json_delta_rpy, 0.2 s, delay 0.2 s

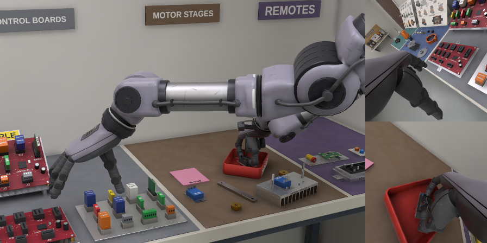R 248 -522 881, 0 0 -100, 26 -97 0, 20, tips 14 22 108, 23 69 110, 5 45 63, -12 43 56, -28 40 51. L 623 -17 1036, 0 0 -100, -100 0 0, 96, tips 15 12 123, 26 -105 124, 5 -106 125, -16 -106 122, -40 -102 103. Base. Camera 455 913 1483, -1 -95 -32, -100 0 2

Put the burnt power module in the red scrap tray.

{"right": {"grip": 0.22, "thumb": {"thumb_x": -0.9, "thumb_y": -3.0, "thumb_z": 1.0}, "index": {"index_x": 0.0, "index_y": 4.0, "index_z": 1.0}}}
